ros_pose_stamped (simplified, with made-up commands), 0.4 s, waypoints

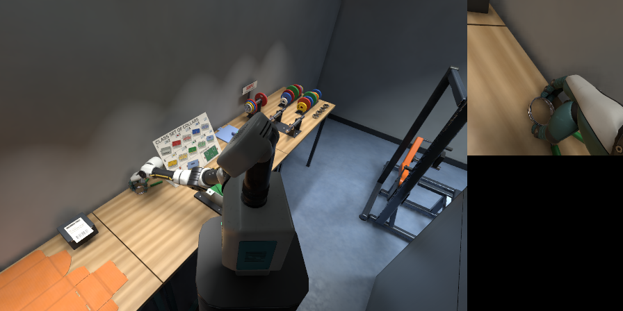R 528 -540 15, 3 5 -100, 97 -22 2, 53, tips 15 13 124, 24 81 125, 6 81 125, -10 40 59, -21 41 53. Base. Camera 88 402 1099, -6 -75 -65, -100 4 5
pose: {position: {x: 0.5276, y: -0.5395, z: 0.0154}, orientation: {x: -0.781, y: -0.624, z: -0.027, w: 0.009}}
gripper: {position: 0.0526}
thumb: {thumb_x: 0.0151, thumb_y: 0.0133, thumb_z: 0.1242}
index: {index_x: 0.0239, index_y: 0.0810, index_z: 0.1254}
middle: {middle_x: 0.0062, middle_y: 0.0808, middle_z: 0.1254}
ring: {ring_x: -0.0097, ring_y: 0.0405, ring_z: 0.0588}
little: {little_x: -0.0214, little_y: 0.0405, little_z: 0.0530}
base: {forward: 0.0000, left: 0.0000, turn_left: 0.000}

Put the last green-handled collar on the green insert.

pose: {position: {x: 0.5270, y: -0.5394, z: 0.0220}, orientation: {x: -0.781, y: -0.624, z: -0.026, w: 0.009}}
gripper: {position: 0.0376}
thumb: {thumb_x: 0.0179, thumb_y: 0.0435, thumb_z: 0.1174}
index: {index_x: 0.0219, index_y: 0.0633, index_z: 0.1225}
middle: {middle_x: 0.0062, middle_y: 0.0643, middle_z: 0.1215}
ring: {ring_x: -0.0106, ring_y: 0.0428, ring_z: 0.0554}
little: {little_x: -0.0212, little_y: 0.0411, little_z: 0.0520}
base: {forward: 0.0000, left: -0.0001, turn_left: 0.000}
